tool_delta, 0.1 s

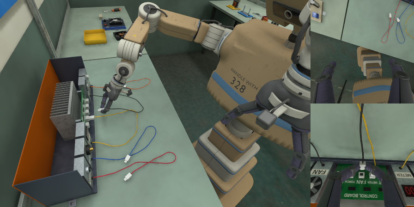R -221 578 526, -51 85 -15, 28 0 -96, 9, tips 0 -12 145, 0 13 146. L 217 293 182, 0 100 0, -59 0 81, 126, tips 0 75 146, 0 -74 147. Base. Camera 646, 3 71 70, 100 -4 0

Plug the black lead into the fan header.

R500500500500500500491t500513495i500480491 L500500500 B500500500
